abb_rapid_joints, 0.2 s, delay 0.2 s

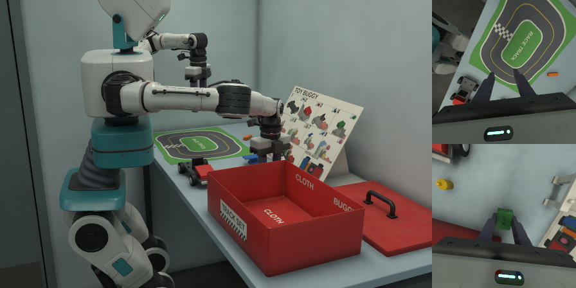R joints 93 32 -107 90 -88 75 -54, 498 -161 797, 0 0 -100, 93 36 0, 41. L joints 123 67 -107 128 -71 93 21, 339 271 966, 0 0 -100, 63 78 0, 54. Torso joints 304. Base. Camera 66 -1469 1375, 18 93 -30, 98 -19 -1
T_ROB_R: MoveAbsJ [92.6,32.4,-106.9,89.8,-87.9,74.5,-54.5], vmax, fine, tool0;
T_ROB_R: g_MoveTo 41.0;
T_ROB_L: MoveAbsJ [123.4,66.9,-107.0,127.6,-71.4,93.2,20.6], vmax, fine, tool0;
T_ROB_L: g_MoveTo 54.3;
Set_torso [304.1];
Set_base [0.0,0.0,0.0];

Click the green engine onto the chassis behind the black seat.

T_ROB_R: MoveAbsJ [94.0,32.8,-106.1,90.4,-86.9,76.1,-54.5], vmax, fine, tool0;
T_ROB_R: g_MoveTo 31.0;
Set_base [-0.2,0.0,0.0];
